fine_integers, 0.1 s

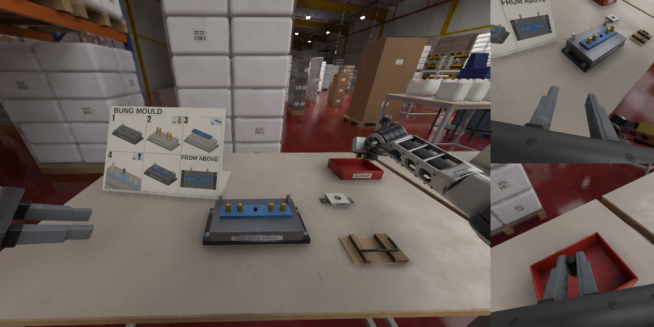R 723 -504 952, 78 -32 -53, -38 -93 0, 13. L 372 240 1001, 48 -68 -56, -82 -57 -1, 39. Base. Head -5 27. Camera 131 -8 1220, 89 -8 -45, -9 -100 0
72339,-50389,95195,25493,-5004,14068,1271,37215,23985,100098,21685,-11365,11570,3862,0,0,0,-874,4670

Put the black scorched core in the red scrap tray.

72433,-50485,95172,25422,-4982,14108,32,37206,23978,100101,21676,-11367,11567,3862,-17,-3,-2,-885,4675
